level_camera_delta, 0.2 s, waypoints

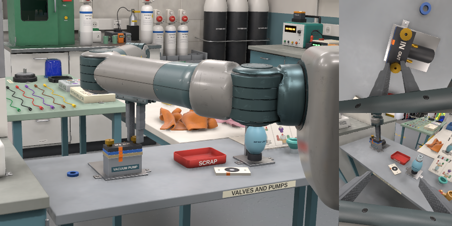R 474 293 1552, -74 51 44, 53 3 85, 128. L -98 454 1695, 0 100 0, -76 0 65, 27. Base. Camera 568, 0 22 98, 100 -2 0

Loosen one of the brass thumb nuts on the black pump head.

R500500499 L500496499500500500473 B500500500
